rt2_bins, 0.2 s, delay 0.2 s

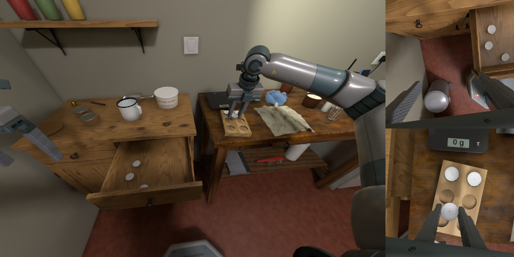R 617 -272 225, 21 -1 -98, -9 -100 -1, 37. L 423 438 266, 0 0 -100, 0 -100 0, 128. Base. Head -7 41. Camera 138 -10 589, 74 -9 -66, -12 -99 0

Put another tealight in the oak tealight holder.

0 132 117 123 128 128 128 186 128 128 128 128 128 128 0 128 128 128 128 128
